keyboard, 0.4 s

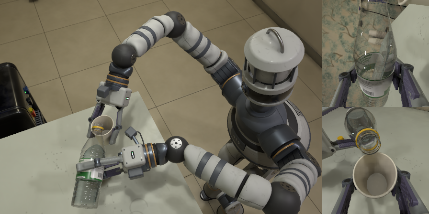R -161 760 440, -26 63 -73, -92 6 38, 52. L -181 716 313, -97 6 -22, 1 98 20, 60. Camera 1923, 0 82 58, 100 -1 0

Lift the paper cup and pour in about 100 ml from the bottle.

R> x1 L> a1 r10 s1 k6 x4
